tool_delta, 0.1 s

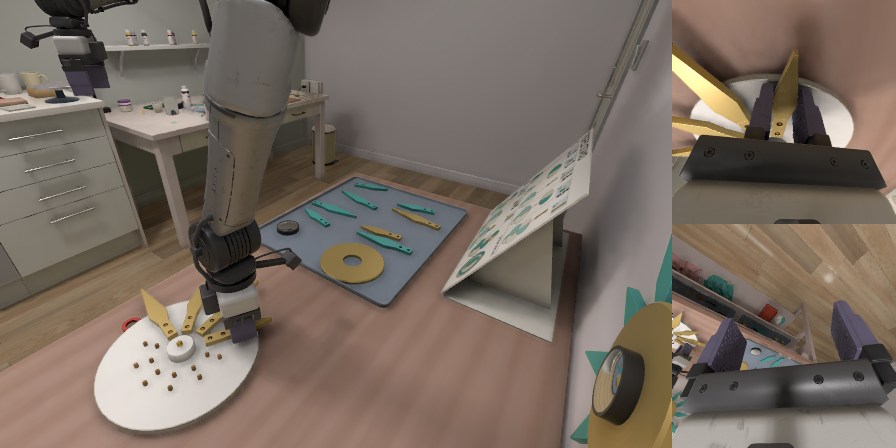R -576 132 832, 0 100 0, -23 0 97, 94. L -148 425 376, 0 100 0, 44 0 -90, 24. Base. Camera 451, 1 52 86, 100 -2 0

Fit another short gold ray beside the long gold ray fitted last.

L500500500500500500515 B500500500
